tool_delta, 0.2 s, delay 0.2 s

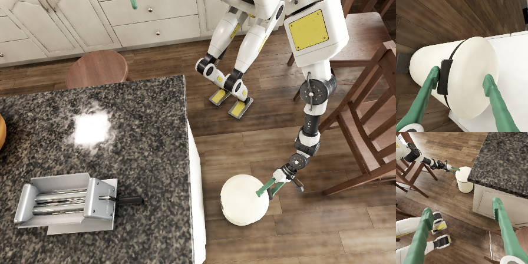R -218 478 773, 37 73 -58, -83 -2 -55, 124. L 225 1183 201, -56 69 -46, -73 -67 -13, 93. Camera 1566, -10 90 43, 99 11 0

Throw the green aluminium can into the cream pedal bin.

R500500500 L499497505499500500499
